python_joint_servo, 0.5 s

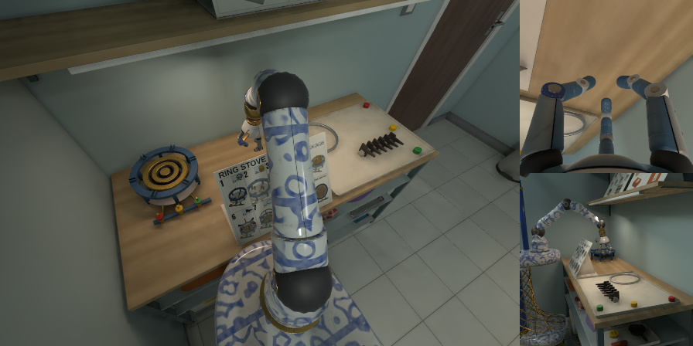R joints 19 44 3 85 1 41 -21, 616 -161 939, 18 -2 -98, 98 6 18, 37, tips 0 -27 146, 23 13 147, -23 13 147. Torso joints 582. Base. Camera 8 118 1600, 55 -28 -79, -46 -89 0
arm.servo_j([0.328, 0.764, 0.044, 1.483, 0.010, 0.719, -0.365])
arm.gripper.move(0.037)
arm.move_thumb(0.000, -0.027, 0.146)
arm.move_index(0.023, 0.013, 0.147)
arm.move_middle(-0.023, 0.013, 0.147)
torso.move(0.582)
base.move(0.000, 0.000, 0.000)

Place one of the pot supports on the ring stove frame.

arm.servo_j([0.326, 0.763, 0.043, 1.484, 0.009, 0.719, -0.362])
base.move(-0.006, -0.120, 0.001)
